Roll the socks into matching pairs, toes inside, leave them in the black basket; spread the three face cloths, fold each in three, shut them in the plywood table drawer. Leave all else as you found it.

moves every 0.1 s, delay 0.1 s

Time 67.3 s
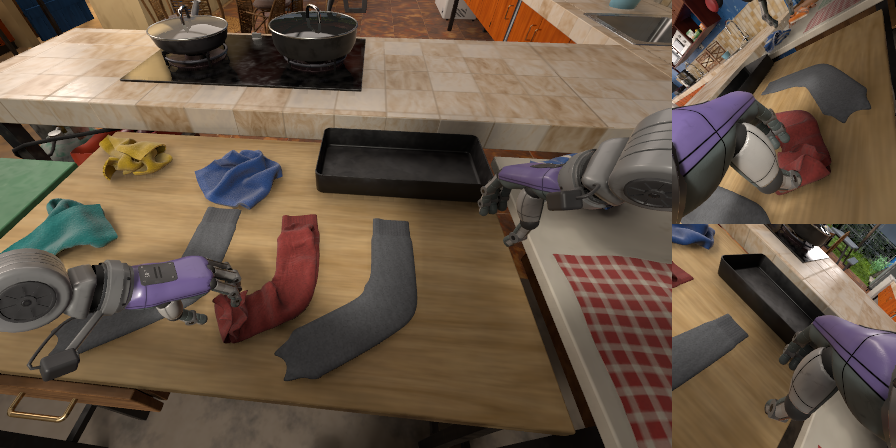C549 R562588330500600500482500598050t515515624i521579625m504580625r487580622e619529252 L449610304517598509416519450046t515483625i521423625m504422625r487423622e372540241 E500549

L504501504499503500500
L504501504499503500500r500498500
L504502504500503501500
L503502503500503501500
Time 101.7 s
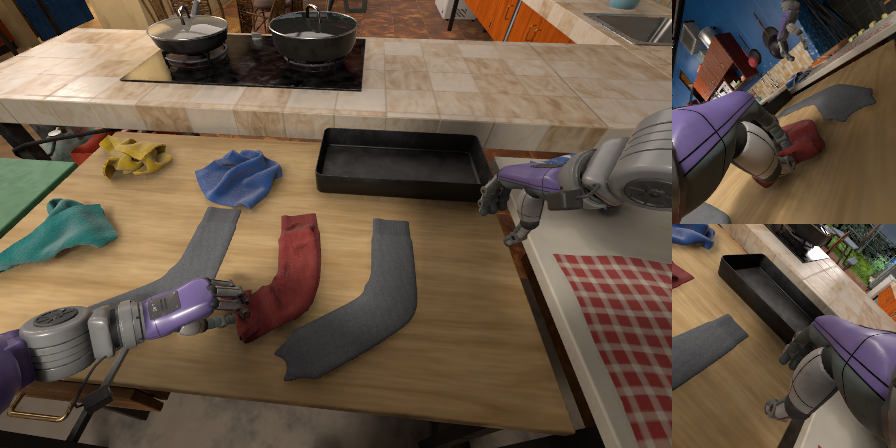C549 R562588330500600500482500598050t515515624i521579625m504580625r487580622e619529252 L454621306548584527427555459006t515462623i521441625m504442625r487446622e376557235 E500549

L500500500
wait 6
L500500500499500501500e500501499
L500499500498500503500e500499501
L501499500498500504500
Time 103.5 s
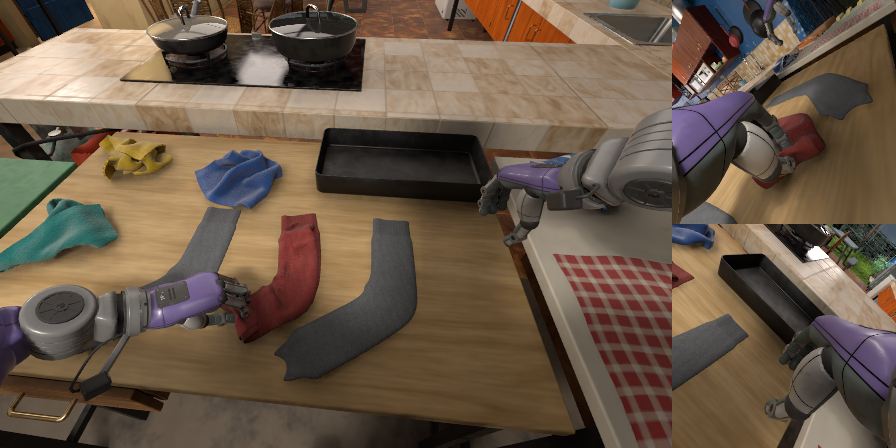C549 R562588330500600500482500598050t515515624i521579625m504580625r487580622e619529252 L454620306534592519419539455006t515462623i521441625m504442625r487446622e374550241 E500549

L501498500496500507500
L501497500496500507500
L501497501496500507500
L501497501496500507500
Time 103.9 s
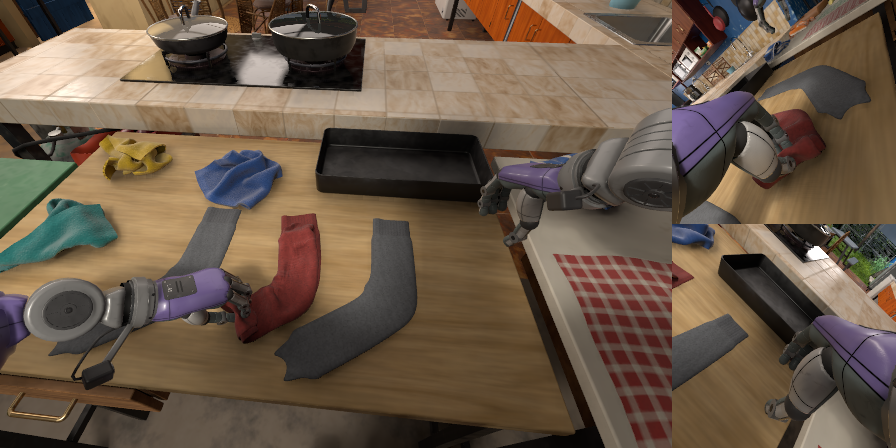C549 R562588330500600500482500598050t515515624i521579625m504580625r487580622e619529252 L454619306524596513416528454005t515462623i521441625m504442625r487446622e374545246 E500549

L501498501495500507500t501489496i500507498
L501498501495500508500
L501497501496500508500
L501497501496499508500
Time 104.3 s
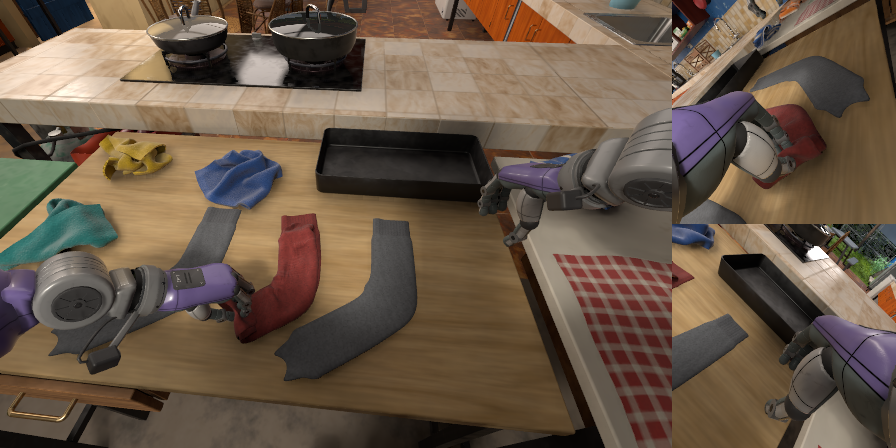C549 R562588330500600500482500598050t515515624i521579625m504580625r487580622e619529252 L454619306513599507413515452005t515462623i521442625m504442625r487446622e375545249 E500549

L501497501495499508500m500504499e504499512
L501497501495499508500
L502497501495499508500
L502497501495499509500t501488496
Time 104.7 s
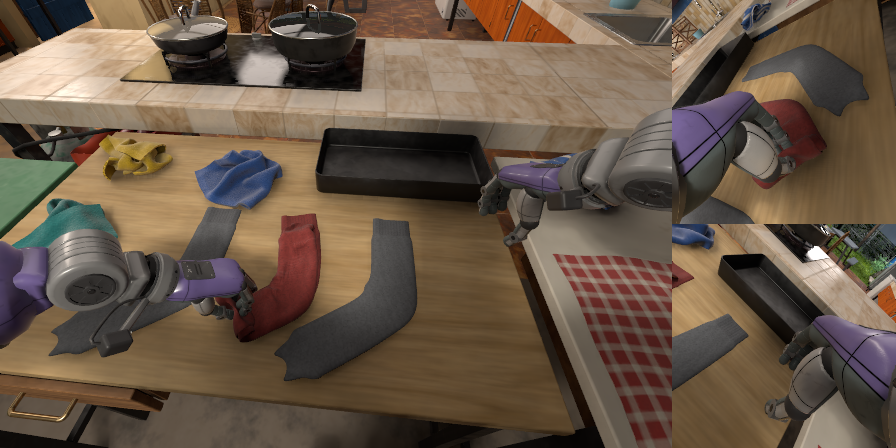C549 R562588330500600500482500598050t515515624i521579625m504580625r487580622e619529252 L454617306499600499413499450005t516462623i521442625m504442625r487446622e377545255 E500549

L502496502495499509500i499507497
L503496502495499508500
L503497502495499508500
L503497502495499509500i500507498
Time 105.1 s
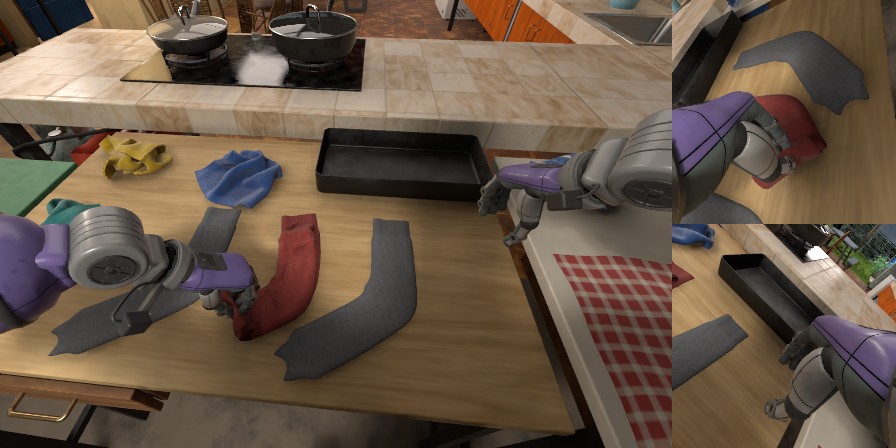C549 R562588330500600500482500598050t515515624i521579625m504580625r487580622e619529252 L455616307488599492415486449005t515462624i521442625m504443625r487446622e379546260 E500549

L503497502495499509500
L503497502495499508500
L502498502495499508500
L502498502495498509500
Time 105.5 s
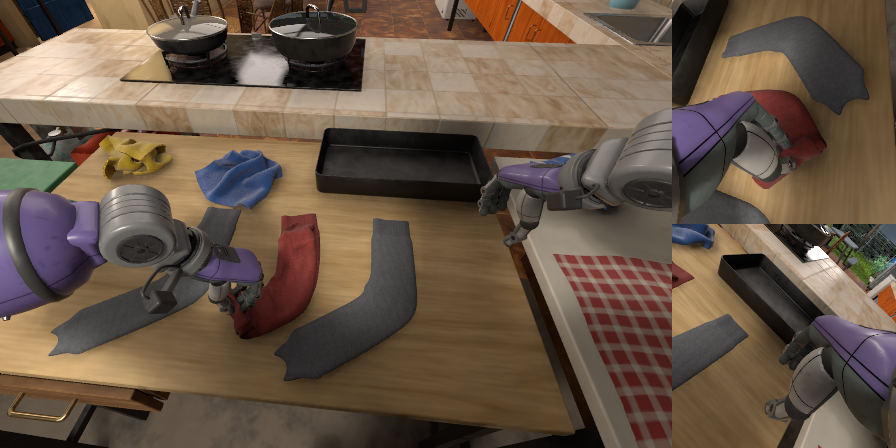C549 R562588330500600500482500598050t515515624i521579625m504580625r487580622e619529252 L455614307476596484418471450005t515462624i521442625m504443625r487446622e384547267 E500549

L503499502495498509500
L503499503495498508500
L503499502494498507500t501488496
L503500503494497507500
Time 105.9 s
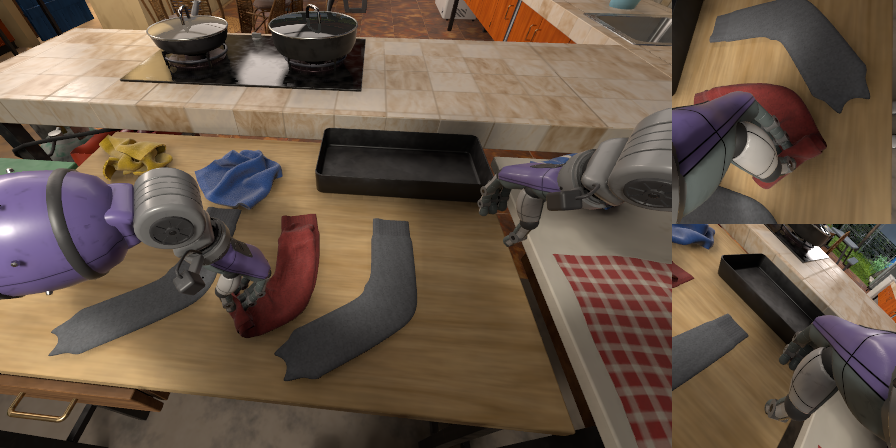C549 R562588330500600500482500598050t515515624i521579625m504580625r487580622e619529252 L456614308465590476424457450005t515462624i521442625m504443625r487446622e389548275 E500549

L503500503495497508500
L503500503495497507500t501489496r500501499e514497515
L503500503495497507500
L503500503495497507500i499506498r500501500
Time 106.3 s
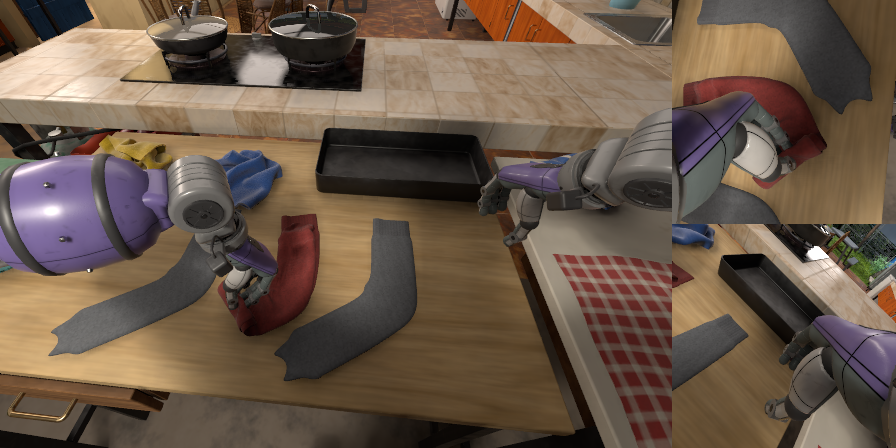C549 R562588330500600500482500598050t515515624i521579625m504580625r487580622e619529252 L457613309456584467432445451005t515462624i521443625m504443625r487446622e395548281 E500549

L504501503495497507500
L504501504495497506500
L504501504495496506500t501490497
L504500504495496507500
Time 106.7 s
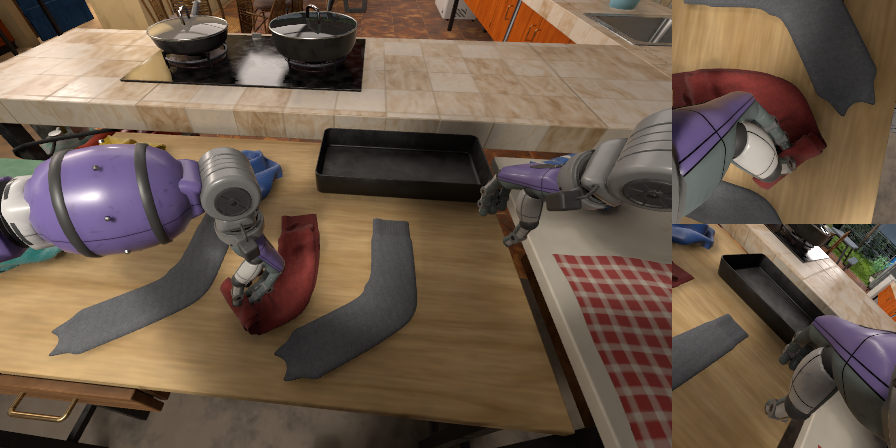C549 R562589330500600500482500598050t515515624i521579625m504580625r487580622e619529252 L458614310450576459440435453005t515462624i520443625m504443625r487447622e402548287 E500549

L504500504495497506500
L504501504496497505500
L504501504497496505500t501490497i500505499e513496510
L505501505497495504500t501491497e512495509
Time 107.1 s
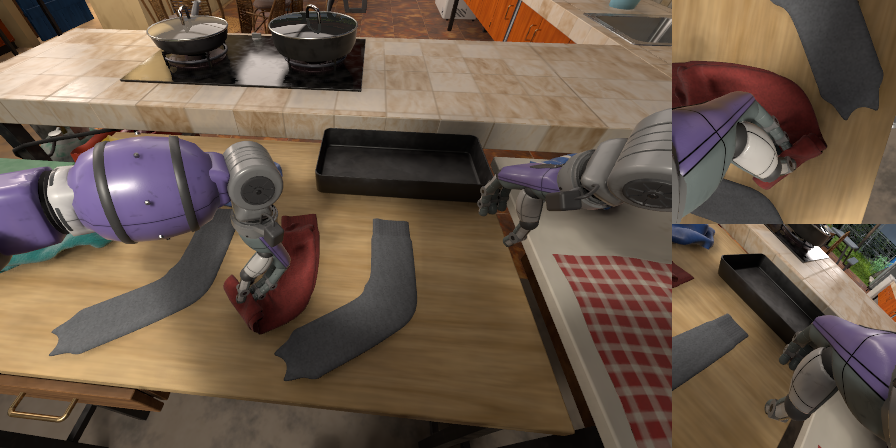C549 R562589330500600500482500598050t515515624i521579625m504580625r487580622e619529252 L460613311446568450449427455005t515463624i520443625m504443625r487447622e408549291 E500549

L505501506498494502500t501492497
L506502506498494502500t500493498i500504499m500502500r500501500
L506503506498494502500t500495499i500503499
L507504507498494501500i500502499
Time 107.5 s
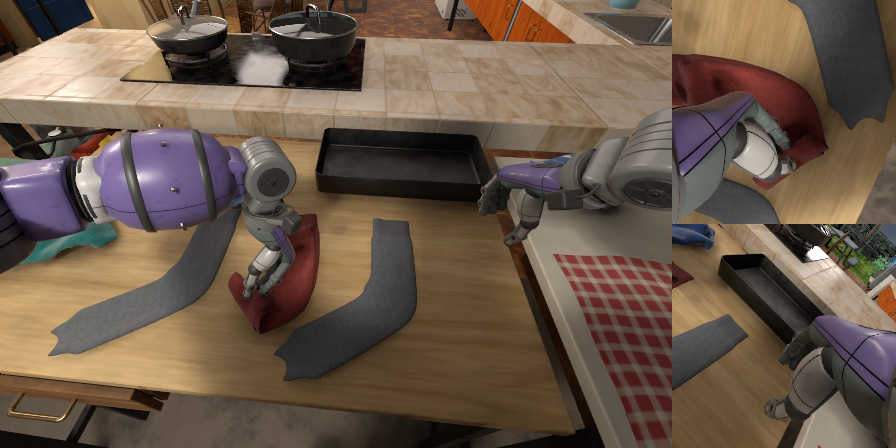C549 R562588330500600500482500598050t515515624i521579625m504580625r487580622e619529252 L462614314447563443457423454005t515463624i521443625m504443625r487447622e413548294 E500549

L506504507499495501500t500496499
L506505507499495502500t500496499r500501499
L506505507498495502500t500497499
L507507507498496501500i500502500m500501500
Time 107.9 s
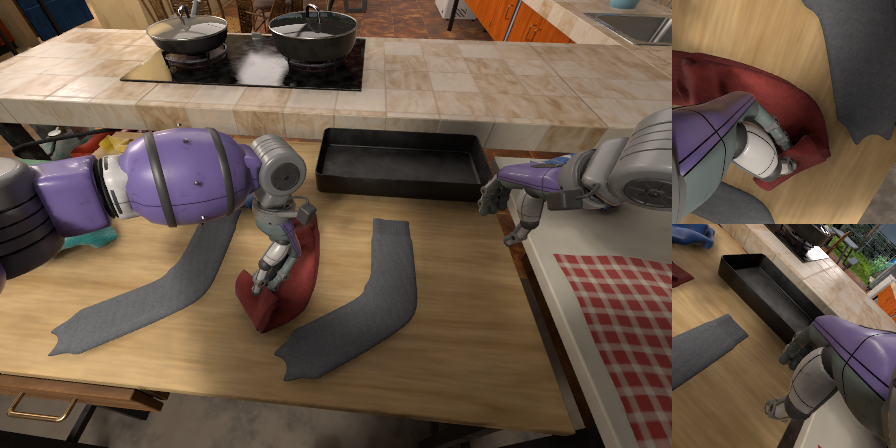C549 R562588330500600500482500598050t515515624i521579625m504580625r487580622e619529252 L465615316451561437463420452006t515464624i521442625m504443625r487448622e418549296 E500549

L507507506499496501500t500498500
L504504504i500501500
hold
L500500500t500496499i500502499m500502499r500501500
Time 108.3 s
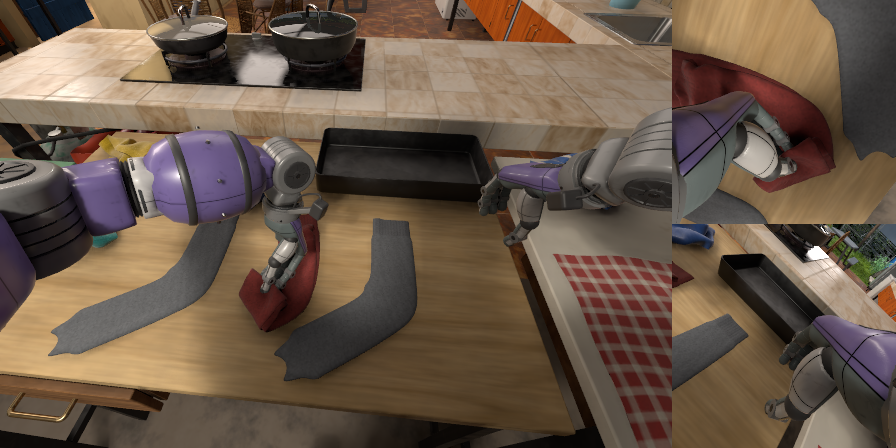C549 R562588330500600500482500598050t515515624i521579625m504580625r487580622e619529252 L468618319454558433467419452007t515465625i521442626m504443626r487448621e423551298 E500549

hold
Lt500497499
L500499501t500499499i500501500m500499500r500498500
L500498501t500502499i500497500m500496500r500492500
L501498501t500504500i500496500m500494500r501491500
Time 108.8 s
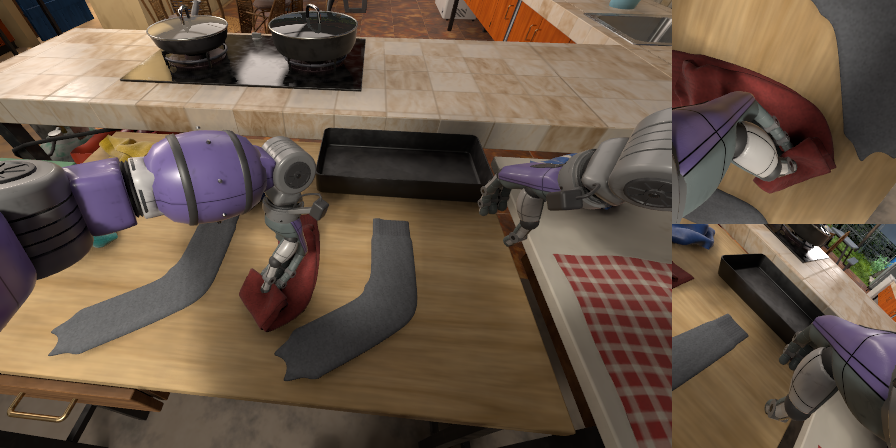C549 R562588330500600500482500598050t515515624i521579625m504580625r487580622e619529252 L468618319454558433467419452007t515465625i521442625m504443626r487449621e423551298 E500549

L501498501t500504500i500496500r500491500
L501497501r500495500
Lt500501500
hold
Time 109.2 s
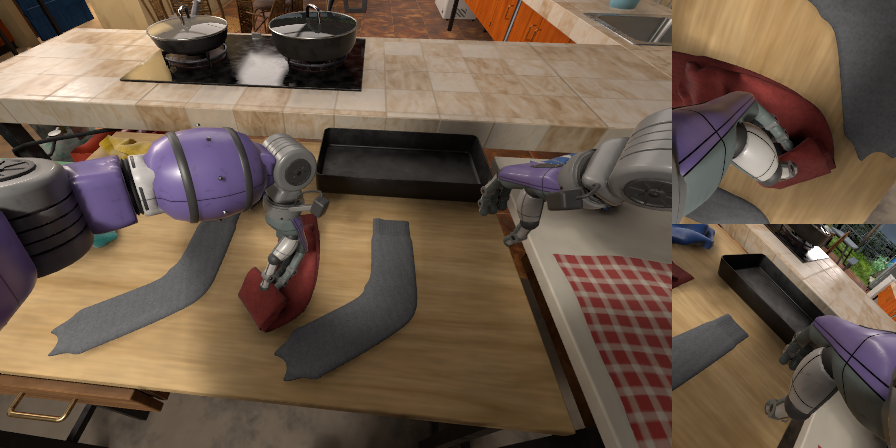C549 R562588330500600500482500598050t515515624i521579625m504580625r487580622e619529252 L468617319454558433467419452016t515469625i521438626m504438626r487438621e423550298 E500549

hold
L500499501
hold
L500500500
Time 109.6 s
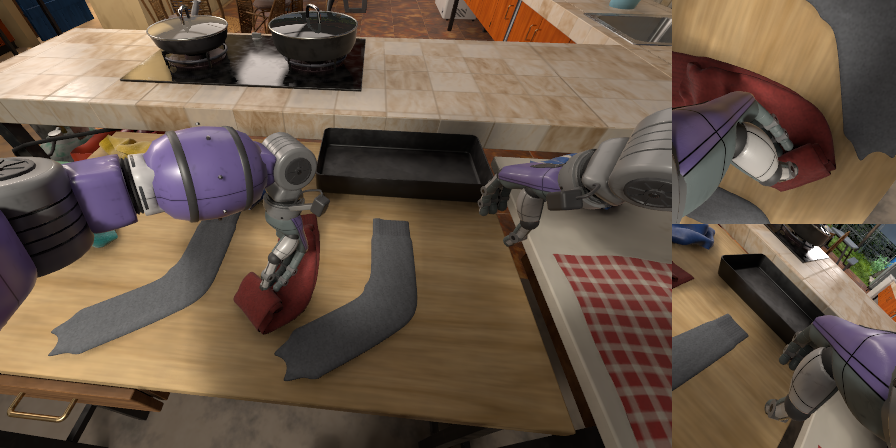C549 R562588330500600500482500598050t515515624i521579625m504580625r487580622e619529252 L468616319454558434467419452017t515469625i521438626m504438626r487437621e423550298 E500549

hold
hold
L503498503502501498500
L505495506505502496500
L505493507507503494500
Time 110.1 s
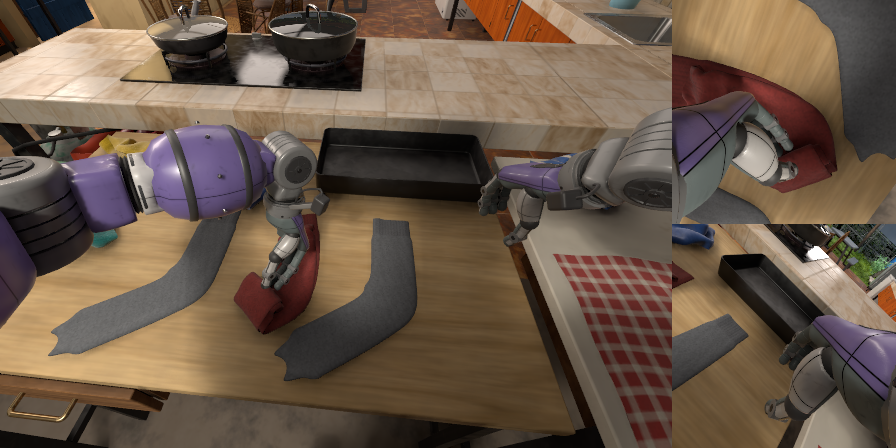C549 R562588330500600500482500598050t515515624i521579625m504580625r487580622e619529252 L469616320454561435464421451017t515469625i521438626m504438626r487437621e423550298 E500549

L504493505508503494500
L503494502509503493500
L500494499510502492500
L498494498511502491500
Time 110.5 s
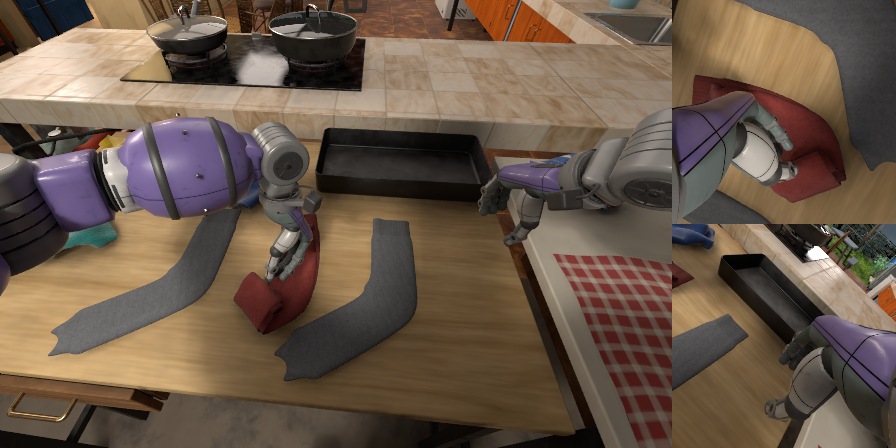C549 R562588330500600500482500598050t515515624i521579625m504580625r487580622e619529252 L470613322459575448453433442017t515469625i521438626m504438626r487437621e416548295 E500549

L498493498511502490500
L499493498511502490500e476495487
L498494497512502490500
L497495497512502490500
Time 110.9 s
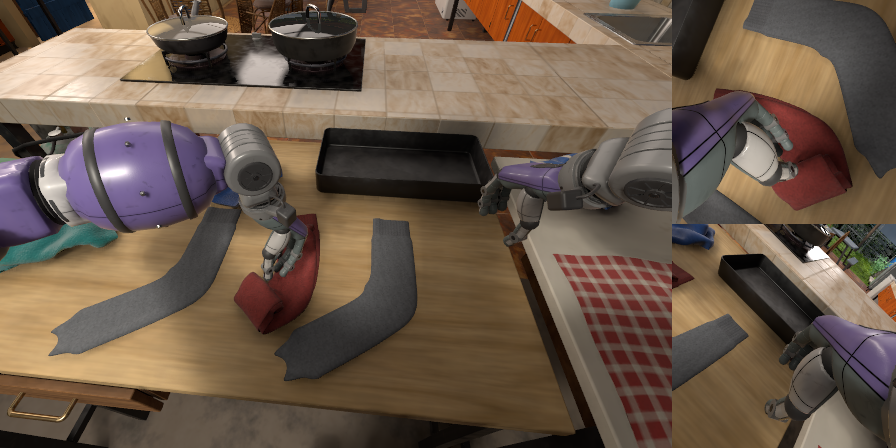C549 R562588330500600500482500598050t515515624i521579625m504580625r487580622e619529252 L470611322468587462444450434017t515469625i521438626m504438626r487437621e408547291 E500549

L497496496512502490500
L497496496512503489500
L497497495511503489500
L495498495512502489500
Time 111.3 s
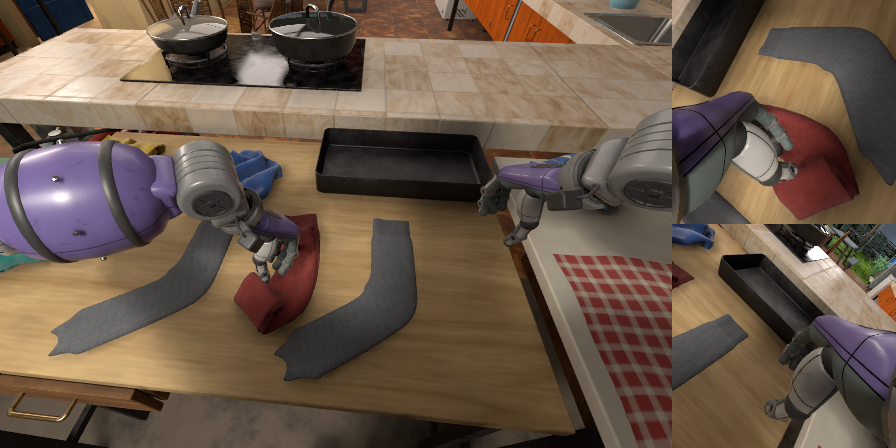C549 R562588330500600500482500598050t515515624i521579625m504580625r487580622e619529252 L470609321482596479435472429017t515469625i521438626m504437626r487437621e397547283 E500549

L494499493511502489500
L493499491511502489500
L492499491510502490500
L492500490509501490500
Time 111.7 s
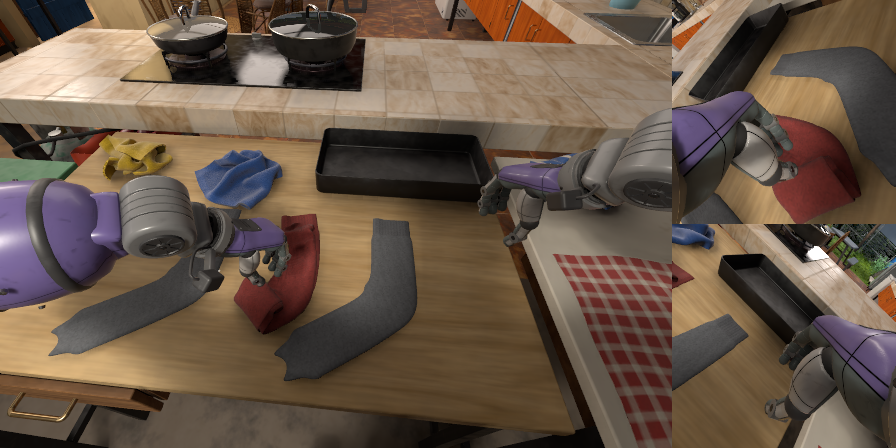C549 R562588330500600500482500598050t515515624i521579625m504580625r487580622e619529252 L468609319497600497430496429017t515469625i521438626m504437626r487437621e387548271 E500549

L492500490509501490500
L492500490509502492500
L492501490508502492500
L493501492507501493500
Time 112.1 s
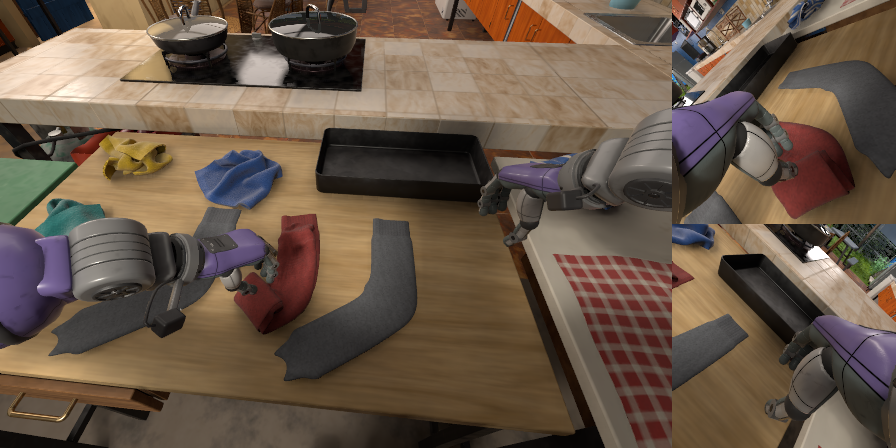C549 R562588330500600500482500598050t515515624i521579625m504580625r487580622e619529252 L465609315511599510429515431017t515469625i521438626m504437626r487437621e379548258 E500549

L494501493506501494500
L497500495
L499500498
hold
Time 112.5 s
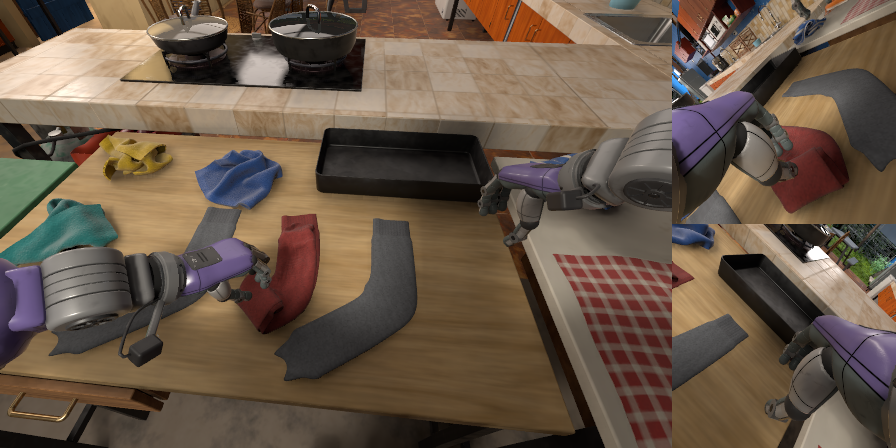C549 R562588330500600500482500598050t515515624i521579625m504580625r487580622e619529252 L463609312518597517430525433017t515469625i521438626m504437626r487437621e376547251 E500549

hold
L498501498501500499500t500505500i500495500m500495500r500495500
L496503494502500498500t500510500i500490500m500490500r500489500
L495504492502499498500t500512500i500488500m500488500r500488500
L495505492502499498500
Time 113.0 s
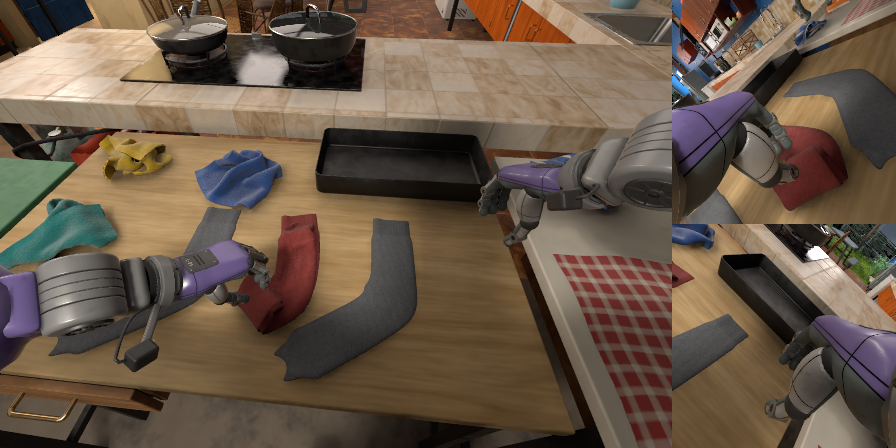C549 R562588330500600500482500598050t515515624i521579625m504580625r487580622e619529252 L462609311520596519430527434030t515476625i521431626m504430626r487430621e375546248 E500549

L495506493503499497500
L495507494503499496500
L496509495503499497500
L498510496503499497500
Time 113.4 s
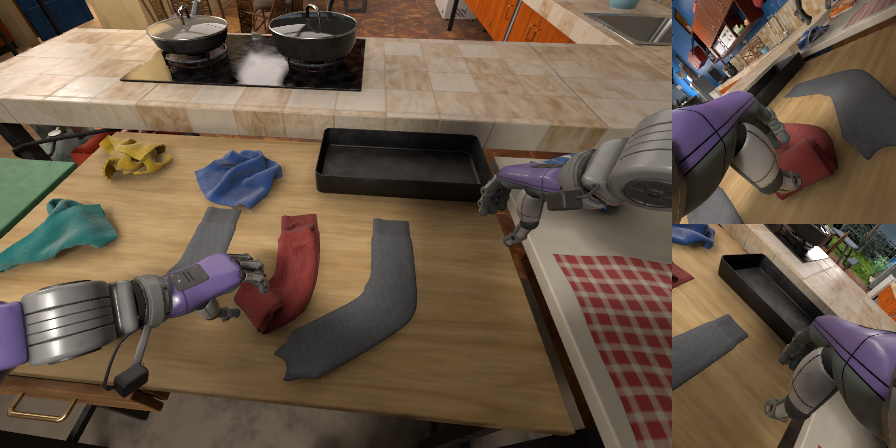C549 R562588330500600500482500598050t515515624i521579625m504580625r487580622e619529252 L460612308523595522432532434042t515482625i521425626m504425626r487424621e374546244 E500549

L500512498
L501514500
L502513502
L503510503499500501500
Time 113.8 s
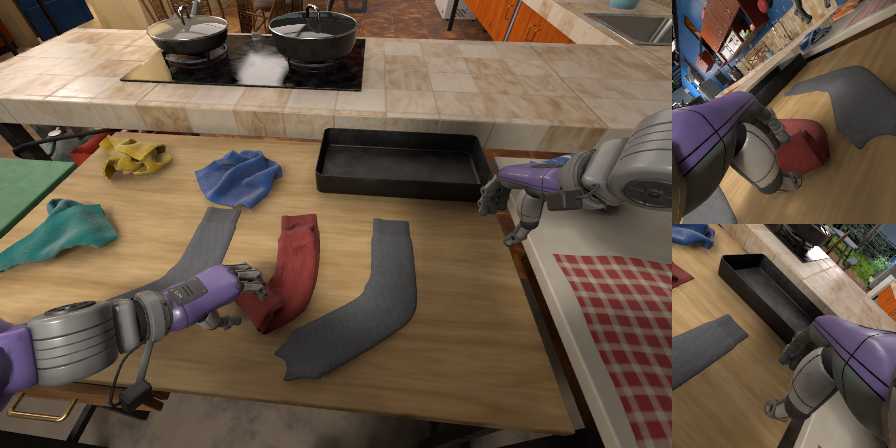C549 R562588330500600500482500598050t515515624i521579625m504580625r487580622e619529252 L460618308526593525434536434042t515482625i521425626m504424626r487424621e375551242 E500549

L503507503497500503500
L502504503497500504500
L501503502497500503500
L501503501496500503500
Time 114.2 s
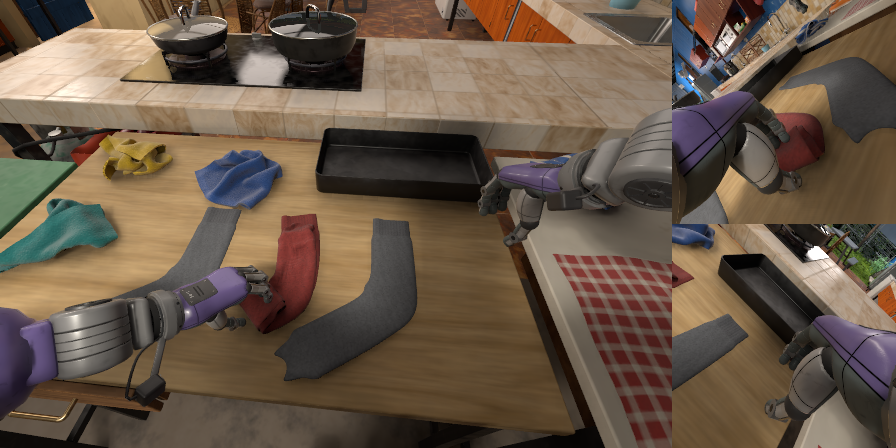C549 R562588330500600500482500598050t515515624i521579625m504580625r487580622e619529252 L461620309522595522433532433042t515482625i521425626m504425626r487424621e376552245 E500549

L501502501497500503500
L501502500497500503500
L501502500497500503500
hold
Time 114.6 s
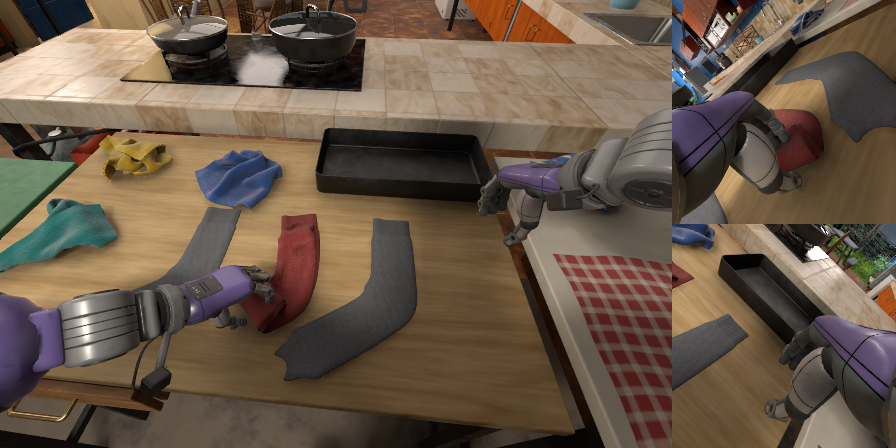C549 R562588330500600500482500598050t515515624i521579625m504580625r487580622e619529252 L461621309518597517431525432041t515481624i521425626m504425625r487424621e377551249 E500549

hold
L500501500t501501500
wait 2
L501501501500500499500t500494500i500506500m500506500r500505500
L502501502502500498500t500488500i500512500m500511500r500511500
L502501502503500498500t500488500i500513500m500512500r500512500
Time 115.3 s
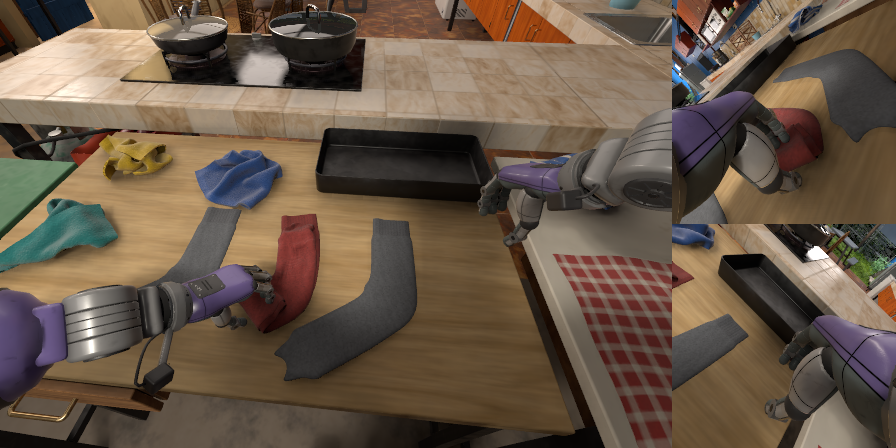C549 R562588330500600500482500598050t515515624i521579625m504580625r487580622e619529252 L461621309517597517431524432040t515480624i521426626m504426625r487425621e377551249 E500549

L501501501503500497500t500492500i500506500
L501502501503500496500t500495499i500505499m500503499r500507500
L501502502503500496500t501490497i500507498m500504499r500506500
L501502502504500496500t501486495i499510497m500505498r500505500
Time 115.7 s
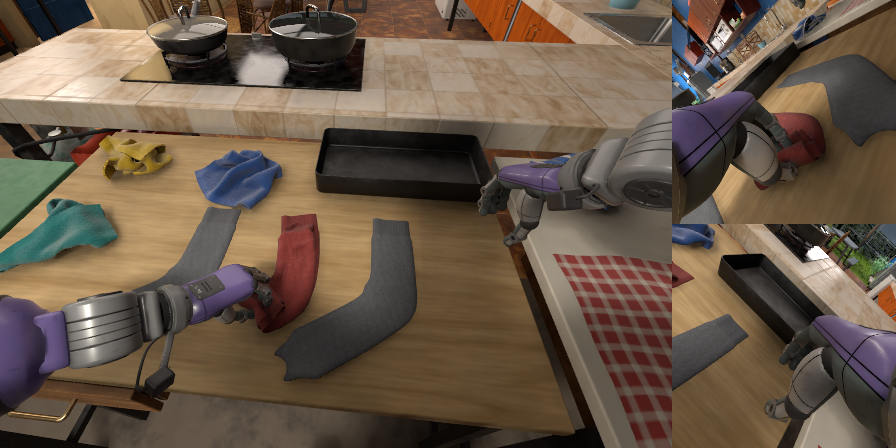C549 R562588330500600500482500598050t515515624i521579625m504580625r487580622e619529252 L462621310522595522432531433016t515468624i521437625m504436625r487439622e377554247 E500549

L501502501505500495500t501489497
L501502501506500494500r500502500
L501501501507500493500
L502501501509500491500t501493498i500506498m500502500r500502500
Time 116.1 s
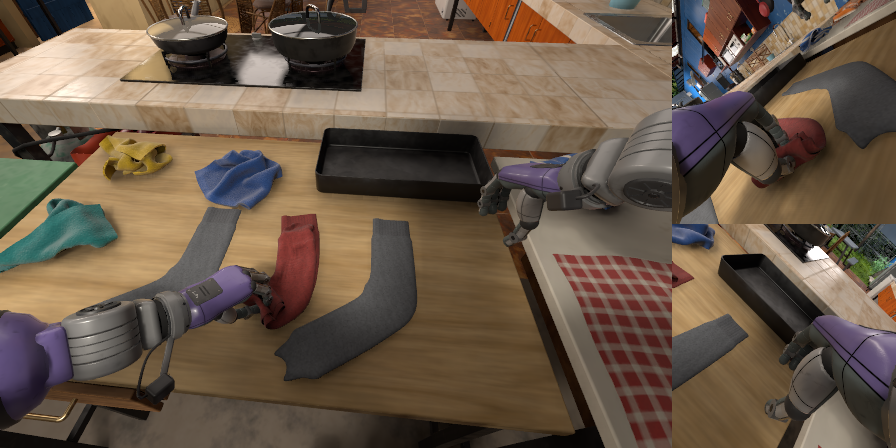C549 R562588330500600500482500598050t515515624i521579625m504580625r487580622e619529252 L463621311529592528435540436006t516461622i520441624m504440624r487442622e377557243 E500549

L501502501509499491500m500503500
L499502500506499494500i500507498
Lr500502500
Lt500492497m500503499
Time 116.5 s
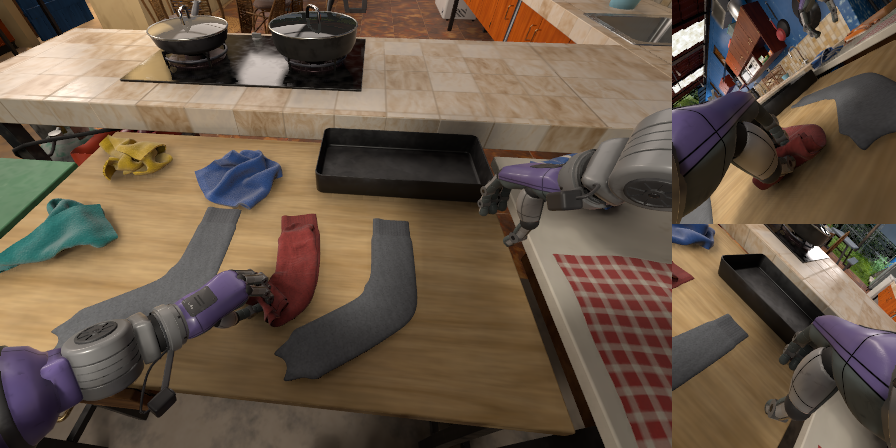C549 R562588330500600500482500598050t515515624i521579625m504580625r487580622e619529252 L464621312539584538440554441005t516461622i521441625m504441625r487444622e380567233 E500549

L500501500i500508498
hold
hold
Lt500492498
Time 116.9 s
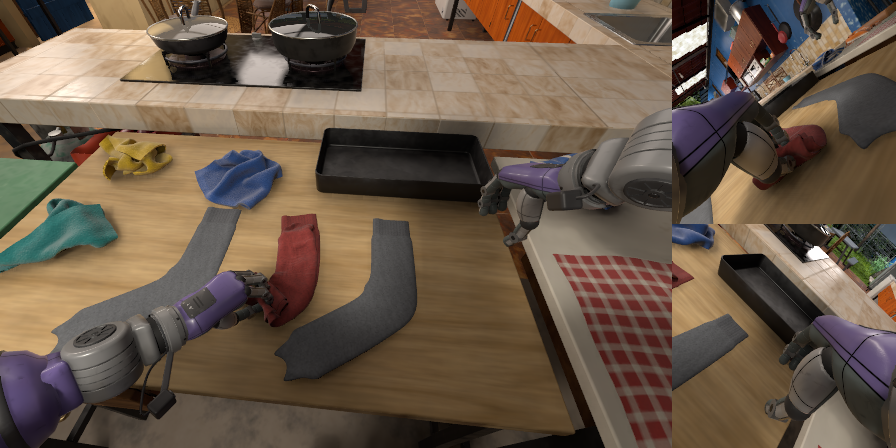C549 R562588330500600500482500598050t515515624i521579625m504580625r487580622e619529252 L464621312539584539441555441005t516461622i521442625m504441625r487445622e380567232 E500549

Lt500494498i499506498
L501500501498500502500t500495498r501502500
L501499501497500503500t500496499i500505499m500502500
L501499501496500504500t500497500e494483519
L500499500495500505500
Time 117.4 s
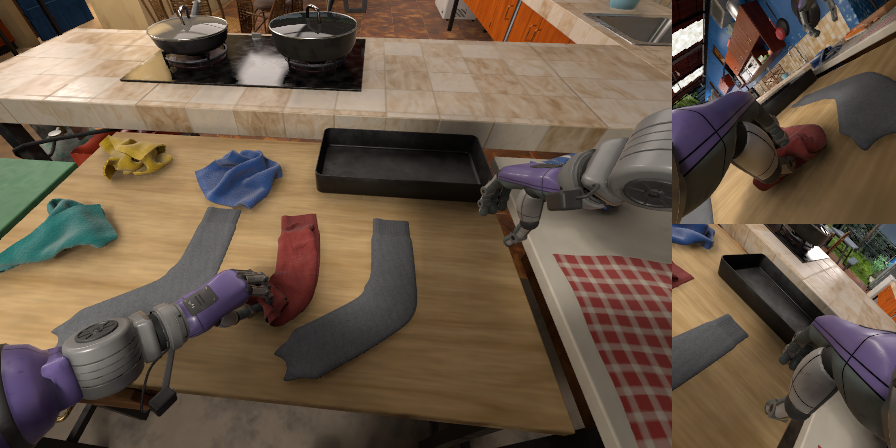C549 R562588330500600500482500598050t515515624i521579625m504580625r487580622e619529252 L464621312537585537439552440005t516462623i521442625m504441625r488446622e379565235 E500549

L500498501495500505500t500497500i500504499r500502499
L500498500495500505500t500498500
L500498501495500505500i500503499
L500498501494501506500t499498499r500502500
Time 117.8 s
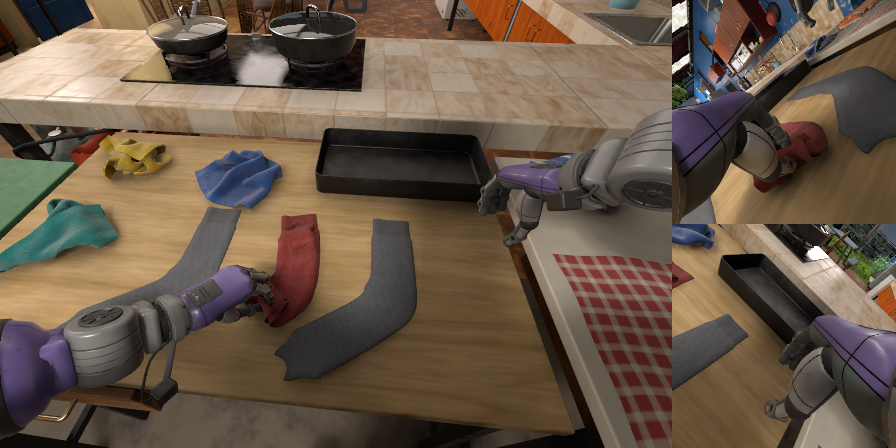C549 R562588330500600500482500598050t515515624i521579625m504580625r487580622e619529252 L464620312530590530436543436006t516463624i521442626m504442625r488447622e377558243 E500549

L501498501493501506500t499499499
L501498501493500506500
L501498500494500507500
L501497500494500507500i499502500m500501500
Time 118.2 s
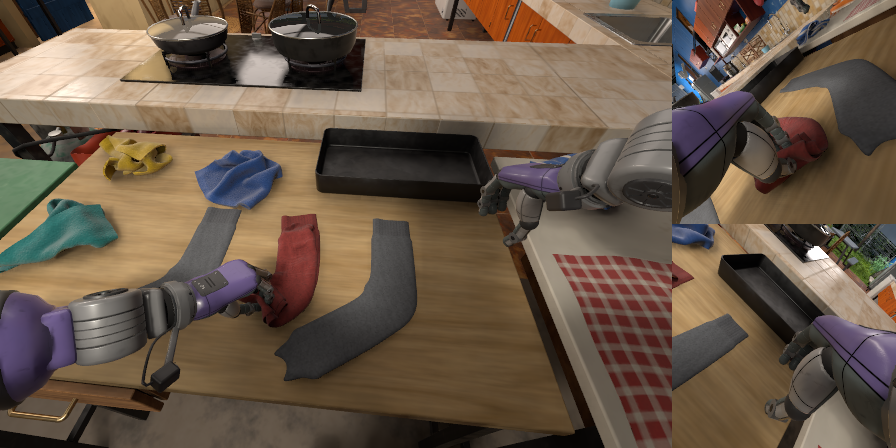C549 R562588330500600500482500598050t515515624i521579625m504580625r487580622e619529252 L464620312522595522433531433007t515464624i521443625m504442625r488448622e377552251 E500549

L501497501493500507500t500499500
L501498501492500507500i500501500e504490518
L501497501492500507500
L502496502493500508500
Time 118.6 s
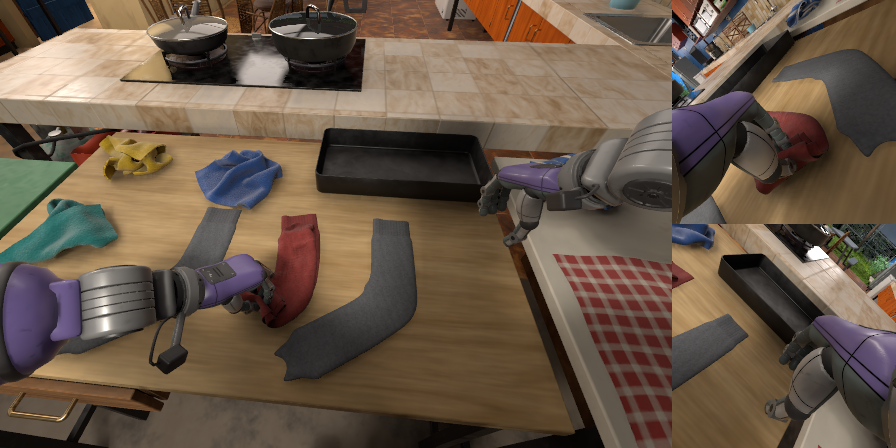C549 R562588330500600500482500598050t515515624i521579625m504580625r487580622e619529252 L464619312512599511430516430007t515465624i521443626m504443625r488448622e379548257 E500549

L502497501492500508500
L502497501492499507500
L501496502492498507500
L501496502492498508500
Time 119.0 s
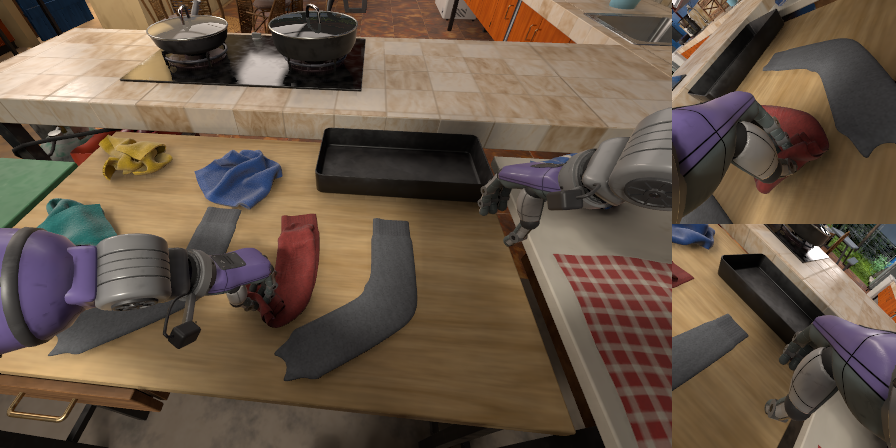C549 R562588330500600500482500598050t515515624i521579625m504580625r487580622e619529252 L464617312501600500430500429007t515465624i521443626m504443625r488448622e382546264 E500549

L502496503491498508500
L503495503491498508500
L503495504492498508500
L503496503492498508500
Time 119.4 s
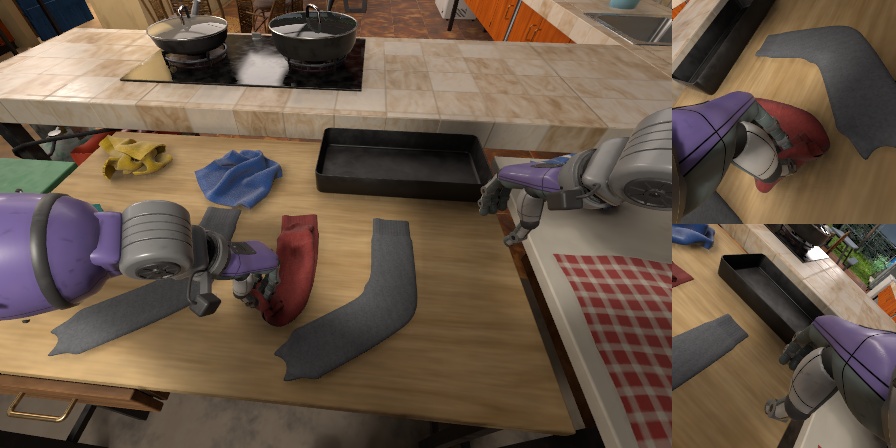C549 R562588330500600500482500598050t515515624i521579625m504580625r487580622e619529252 L464615312488598485433481428007t515465624i521443626m504443625r488449622e388543274 E500549

L502496504491498508500
L503496504491498508500
L503498504492498508500
L503499504492498508500
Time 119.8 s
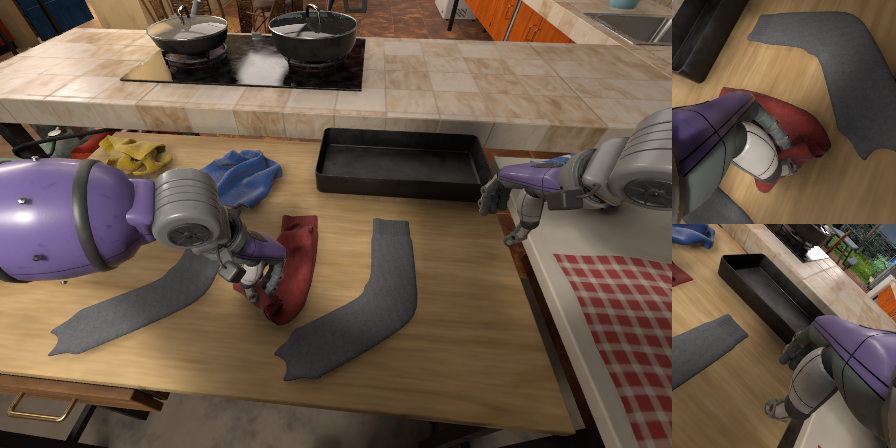C549 R562588330500600500482500598050t515515624i521579625m504580625r487580622e619529252 L465613313477593472439464430007t515465624i521443626m504443625r488449622e395542282 E500549

L502499503492497507500
L502500504492495506500
L502500505492495506500
L503500505491495506500e516495513
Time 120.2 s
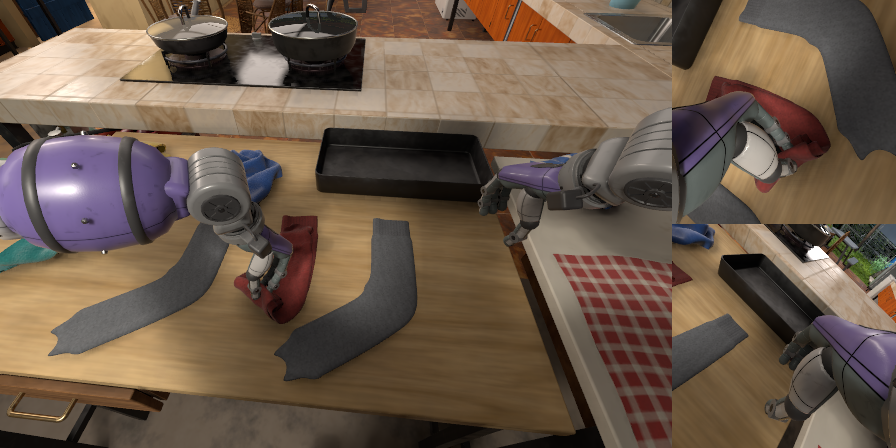C549 R562588330500600500482500598050t515515624i521579625m504580625r487580622e619529252 L466613314470587461446451432007t515465624i521443626m504443625r488449622e400541287 E500549

L503500505492495505500e517497512
L503501505492495506500
L503501505492495506500
L503501505492495505500
